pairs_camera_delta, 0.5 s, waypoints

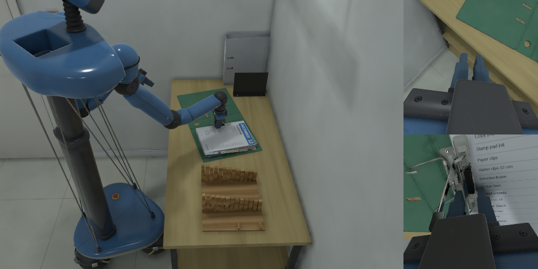R 93 -59 2039, -4 62 78, 26 76 -59, 24. L -304 -303 2050, 55 28 79, 57 56 -60, 13. Base. Camera 2155, 1 -74 -67

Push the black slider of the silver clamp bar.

R: position x=+0 y=-8 z=-11 rotation rx=+0.1 ry=+0.0 rz=+0.0 grip=-24 | L: position x=+0 y=+0 z=+0 | base forward=+0 left=+0 turn_left=+0.0
